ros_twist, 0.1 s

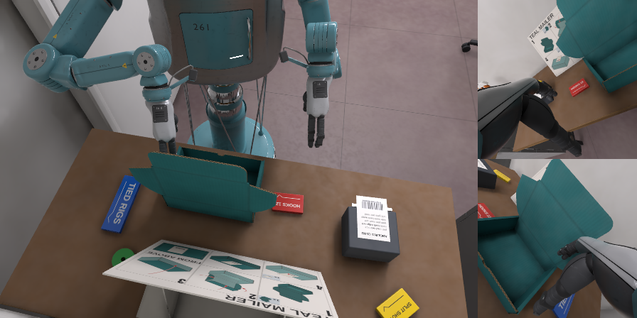R 455 -126 167, 0 0 -100, 100 0 0, 96, tips 15 -12 123, 21 106 124, 4 106 125. L 407 230 163, 0 0 -100, -100 0 0, 96, tips 15 12 123, 21 -106 124, 4 -106 125. Base. Camera 942 33 878, -53 1 -85, 5 100 -3

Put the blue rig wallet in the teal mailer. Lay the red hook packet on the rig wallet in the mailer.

right_twist: {linear: {x: -0.022, y: -0.023, z: 0.001}, angular: {x: 0.00, y: 0.00, z: 0.70}}
right_gripper: {position: 0.096}
right_thumb: {thumb_x: 0.000, thumb_y: 0.020, thumb_z: 0.010}
right_index: {index_x: 0.000, index_y: -0.020, index_z: 0.010}
right_middle: {middle_x: 0.000, middle_y: -0.030, middle_z: 0.000}
left_twist: {linear: {x: 0.124, y: -0.052, z: -0.080}, angular: {x: 0.00, y: 0.00, z: -0.17}}
left_gripper: {position: 0.096}
left_thumb: {thumb_x: 0.000, thumb_y: -0.020, thumb_z: 0.010}
left_index: {index_x: 0.000, index_y: 0.020, index_z: 0.010}
left_middle: {middle_x: 0.000, middle_y: 0.030, middle_z: 0.000}
cmd_vel: {linear: {x: 0.000, y: 0.000}, angular: {z: 0.00}}
